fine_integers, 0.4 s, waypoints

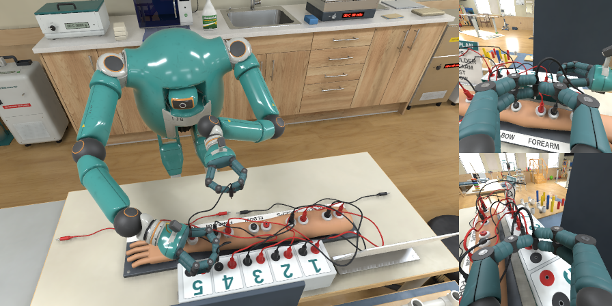R 756 -55 144, 54 81 -24, 83 -55 0, 4, tips 0 -12 130, 12 7 131, -12 10 132. L 625 26 209, 97 0 -24, 0 -100 -1, 4, tips 0 12 130, 12 -7 131, -12 -10 131. Base. Camera 1084 -121 780, -71 22 -67, 31 95 -1
75572,-5468,14354,-18502,-9984,-14498,374,0,-1220,13029,1151,701,13084,-1152,1027,13196,62459,2584,20947,-24739,72,-19310,399,0,1241,13010,1152,-718,13083,-1151,-1018,13143,0,0,0

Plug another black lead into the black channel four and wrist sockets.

75559,-5530,14013,-18470,-9892,-14496,0,0,82,12220,1151,-202,12482,-1151,-171,12493,62457,2581,20934,-24747,81,-19305,0,0,0,12213,1152,268,12472,-1151,47,12566,13,22,0
